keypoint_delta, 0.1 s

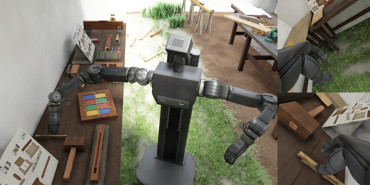R -470 1008 1091, -1 100 0, 2 0 -100, 31, tips 12 17 104, 17 61 105, 4 62 105, -11 62 102, -23 64 92. L 472 921 814, 0 100 0, 90 0 43, 39, tips 13 -14 105, 17 -65 106, 3 -65 105, -11 -66 102, -23 -68 92. Base. Camera 1076, 1 55 83, 100 -2 0

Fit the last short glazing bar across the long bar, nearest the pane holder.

R500525500499501496499501505t500500500i500500500m500499500r500500500l500500500 L500500500504500502496500498t500500500m500500500r500500500l500500500 B500500500
